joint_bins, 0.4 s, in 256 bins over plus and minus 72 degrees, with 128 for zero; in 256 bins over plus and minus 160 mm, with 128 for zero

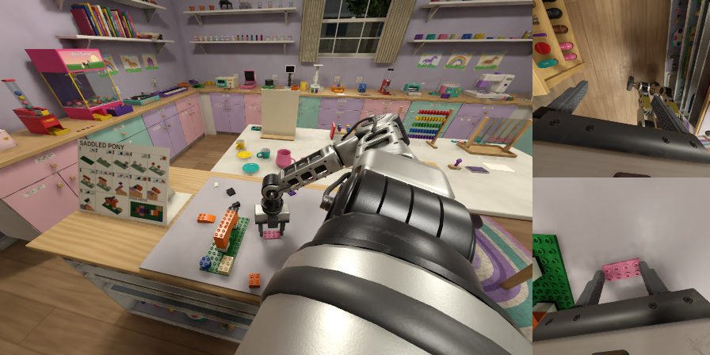R joints 6 88 -44 112 -108 56 83, 283 -425 27, 0 0 -100, -82 -58 0, 61. L joints -5 115 19 106 117 -95 23, 351 395 377, 0 0 -100, 0 -100 0, 110. Torso joints 431. Base. Head -58 36. Camera 86 -74 560, 43 -69 -59, -85 -53 0

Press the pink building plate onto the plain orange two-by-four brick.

128 128 128 128 128 128 129 37 128 128 128 128 128 128 128 255 128 128 128 128 128 128
